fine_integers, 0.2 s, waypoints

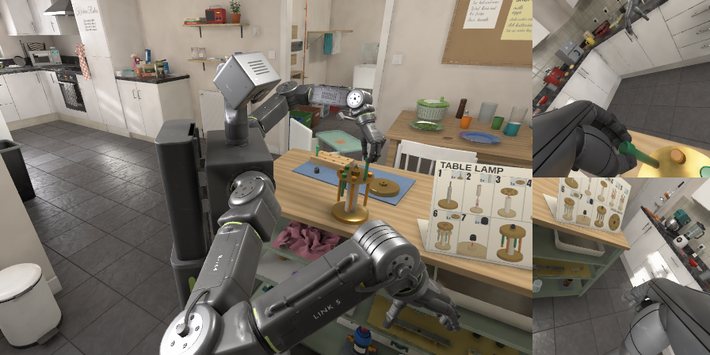R 313 -474 1024, 0 0 -100, 100 0 0, 81, tips 13 -10 103, 18 89 104, 3 90 105, -11 90 102, -24 88 86. L 492 77 1078, 1 -1 -100, -21 98 -1, 12, tips 13 -28 105, 20 -52 105, 6 -52 105, -9 -35 47, -18 -35 43. Base. Camera 10 -772 1476, 14 88 -45, 99 -16 -1
31337,-47413,102353,-22191,-22196,4,8060,1253,-1035,10329,1775,8899,10427,330,8962,10528,-1055,8990,10218,-2367,8784,8576,49241,7655,107792,-3241,31189,-224,1174,1290,-2777,10481,1983,-5249,10526,563,-5172,10538,-873,-3530,4738,-1808,-3484,4263,0,0,0

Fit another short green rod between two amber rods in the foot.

31346,-47421,102346,-22203,-22201,7,8060,1252,-1034,10329,1776,8898,10428,330,8961,10529,-1056,8989,10218,-2367,8783,8577,49193,7716,106145,-3245,31189,-224,0,1306,-3683,10236,1944,-4857,10398,541,-4680,10359,-892,-3547,4729,-1771,-3487,4247,1,-3,-3
